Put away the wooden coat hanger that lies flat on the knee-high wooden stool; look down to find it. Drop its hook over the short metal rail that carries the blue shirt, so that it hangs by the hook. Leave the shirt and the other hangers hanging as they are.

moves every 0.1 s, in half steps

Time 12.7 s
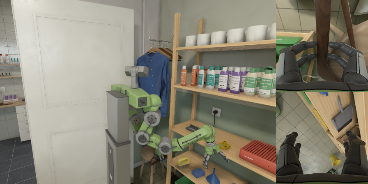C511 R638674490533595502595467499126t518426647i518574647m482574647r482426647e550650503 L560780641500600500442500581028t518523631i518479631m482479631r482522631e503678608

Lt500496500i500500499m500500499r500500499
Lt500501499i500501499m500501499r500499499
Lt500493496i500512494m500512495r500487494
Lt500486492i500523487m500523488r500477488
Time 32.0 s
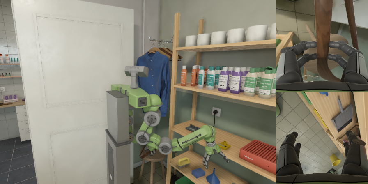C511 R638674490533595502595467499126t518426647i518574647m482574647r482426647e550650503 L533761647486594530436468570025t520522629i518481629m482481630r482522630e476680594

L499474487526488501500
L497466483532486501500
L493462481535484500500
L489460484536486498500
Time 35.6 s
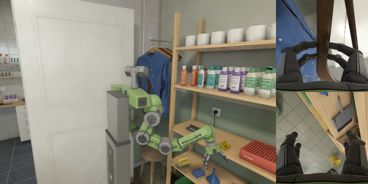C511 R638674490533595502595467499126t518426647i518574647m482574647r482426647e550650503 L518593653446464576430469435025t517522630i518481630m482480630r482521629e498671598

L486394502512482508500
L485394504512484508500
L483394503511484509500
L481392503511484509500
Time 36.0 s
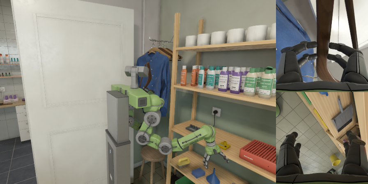C511 R638674490533595502595467499126t518426647i518574647m482574647r482426647e550650503 L515570653439455565441471424025t517522630i518481630m482480630r482521629e513663603

L480392504508484510500
L480394506508484512500
L478394505510484513500
L477396507509484515500
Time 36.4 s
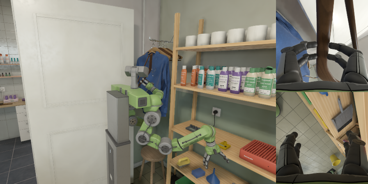C511 R638674490533595502595467499126t518426647i518574647m482574647r482426647e550650503 L511547654435446553454472416025t517522630i518481630m482480630r482521629e524651611

L475396506508486517500
L475396506508486517500
L473394507507486519500
L473396507506486520500t502483489m501527483r501472483
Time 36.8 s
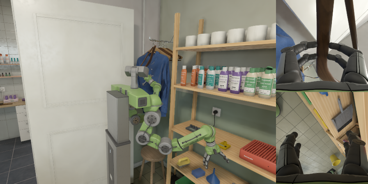C511 R638674490533595502595467499126t518426647i518574647m482574647r482426647e550650503 L507527655435438544466472410025t517522630i518481630m482480630r482521629e529638620

L473396506507486523500
L475396506507486523500
L475394506506486525500
L478398505507486527500
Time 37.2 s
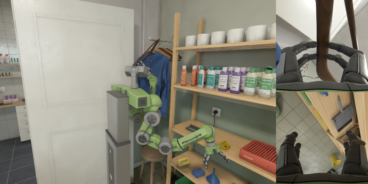C511 R638674490533595502595467499126t518426647i518574647m482574647r482426647e550650503 L501501656442425532483473405025t517521629i518481630m482480630r482521629e528624629

L480412504506486525500
L485432504504490520500
L492462503503496512500
hold
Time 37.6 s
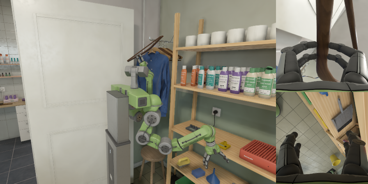C511 R638674490533595502595467499126t518426647i518574647m482574647r482426647e550650503 L498486656451416525494475403024t517521629i518481630m482480630r482521629e523615635

L500500500499500502500
hold
hold
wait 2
L495500498
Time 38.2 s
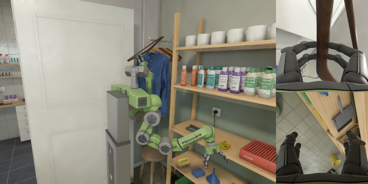C511 R638674490533595502595467499126t518426647i518574647m482574647r482426647e550650503 L499486656452416525495475403024t517521629i518481630m482480630r482521629e523616635

L495500498
hold
hold
R498496499 L496496500i500527482r500472484
R498488499e500488500 L496488500e501488498
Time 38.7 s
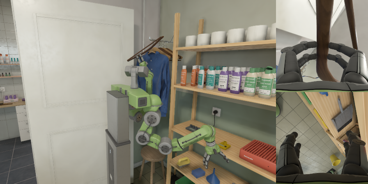C511 R638674490533595502595467499126t518426647i518574647m482574647r482426647e550650503 L498486656452416525495475403024t517521629i518481630m482480630r482521629e522616635

R498478499e500478500 L496478498e501476498
R498466499e500468500 L496466498e501466498
R498456499e502460501 L496456498e503456499
R498446499e503452499 L496448498e504448500
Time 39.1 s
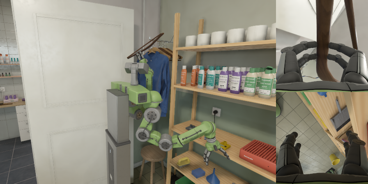C511 R638667490533594502595467499126t518426647i518574647m482574647r482426647e550643503 L498480656452416525495475403024t517521629i518481630m482480630r482521629e522609635

R498446499e503450499 L496448498498500499500e504448500
R498450499e502452501 L496450500e503450499
R498452499e502454501 L496450500e502450501
R498454499e500454500 L496452498e502452501
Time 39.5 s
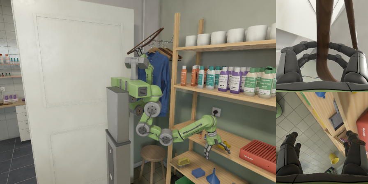C511 R638655490533595502595467499126t518426647i518574647m482574647r482426647e551633503 L498467656452416525495474404024t517521629i518481630m482480630r482521629e522598635

R498454499e500454500 L496454498e501456498
R498452499e500454500 L496452498e501452498
R498452499e502454501 L496452498e502452501
R498454499e500456500 L496454498e502454501
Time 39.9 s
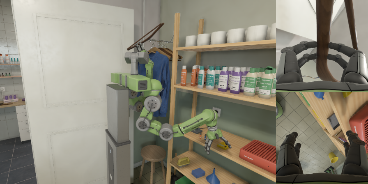C511 R638646490533595502595467499126t518426647i518574647m482574647r482426647e551623503 L498459656452416525495474404024t517521629i518481630m482480630r482521629e522588635

R498456499e500456500 L496456498e502456501
R498454499e500456500 L496454498t501484489i499527481m499527483e502454501
R498456499e500456500 L496456498e500456500
R498454499e500456500 L496456498e500456500
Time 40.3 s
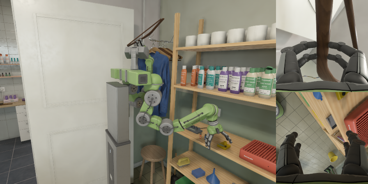C511 R638636490533595502595467499126t518426647i518574647m482574647r482426647e551614503 L498448656452416525495474404025t519521629i518481630m482480630r482522629e522579635

R496454498e500456500 L496456498e502456501
R496454498e500458500 L496456498e502456501
R498460499e500460500 L496458500e500458500
R498466499e500464500 L496466500e500466500
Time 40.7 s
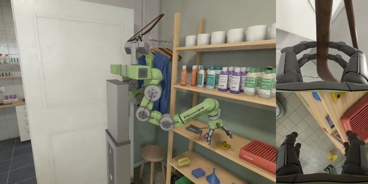C511 R638627490533595502595467499126t518426647i518574647m482574647r482426647e550605503 L498439656452416525495474404025t519521629i518481630m482480630r482522629e522570635

R497476501e497470501 L496476498e499476497
R497488501e497484501 L496488498e502488496
Re500494500
hold
hold
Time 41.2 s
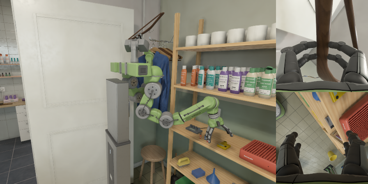C511 R638625490533595502595467499126t518426647i518574647m482574647r482426647e550601503 L498438656452416525495474404025t519521629i518481630m482480630r482522629e522567635

L501484513500494504500
L505468528501488513500
L510456542501484522500
L513452550501480527500
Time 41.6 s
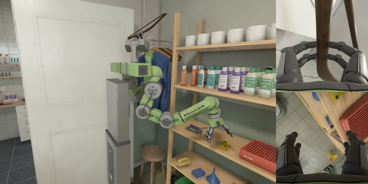C511 R638625490533595502595467499126t518426647i518574647m482574647r482426647e550601503 L500432661459411521504475403025t519521629i518481630m482480630r482522629e519563640

L515452550502480529500
L518456548503480532500
L520458538503482532500
L524460529503484532500t499484490i500527480r500472485
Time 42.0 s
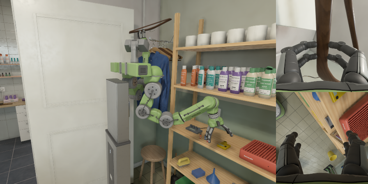C511 R638625491533595502595467499126t518426647i518574647m482574647r482426647e550601503 L505422671477404514524480405025t519521629i518481630m482480630r482522629e511558648

L527462519505486533500
L529464513507488534500
L532464506506488536500
L534466498506488536500
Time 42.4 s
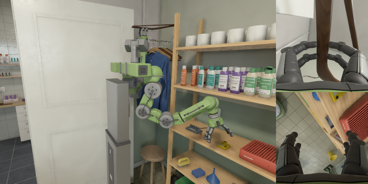C511 R638625490533595502595467499126t518426647i518574647m482574647r482426647e550601503 L513415675501400509537491407025t519521629i518481630m482480630r482522630e505552654

L536468492507490534500
L539468487507490534500
L541470481506488536500
L541472477506488536500
